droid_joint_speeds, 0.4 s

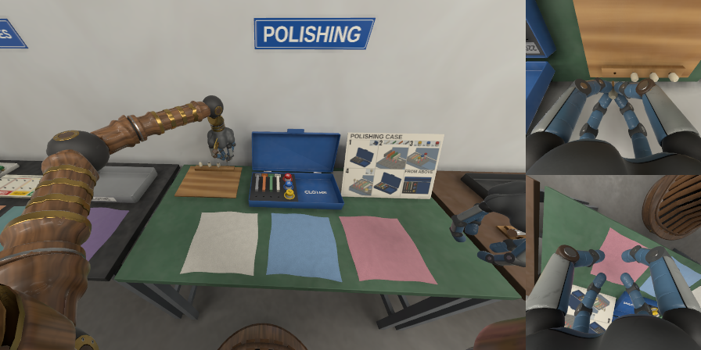R joints 107 91 -67 133 106 -106 -42, 359 -530 1079, 0 0 -100, 34 94 0, 50, tips 0 -35 179, 34 0 179, 0 34 179, -34 0 179. L joints 37 94 -91 79 85 -80 -2, 860 224 965, 21 0 -98, -69 71 -15, 12, tips 0 16 178, 17 0 178, 0 -16 179, -15 0 179. Torso joints 241. Base. Camera 120 1 1493, 75 3 -66, 4 -100 0

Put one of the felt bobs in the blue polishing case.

[0.00, -0.02, -0.04, 0.01, -0.04, 0.01, 0.00, 0.75, 0.000, 0.000, 0.000, 0.000, 0.000, 0.000, 0.000, 0.000, 0.000, 0.000, 0.000, 0.000, 0.16, 0.00, 0.02, 0.56, -0.07, -0.04, 0.41, 1.00, 0.000, 0.000, 0.000, 0.000, 0.000, 0.000, 0.000, 0.000, 0.000, 0.000, 0.000, 0.000, 0.018, 0.000, 0.000, 0.000]
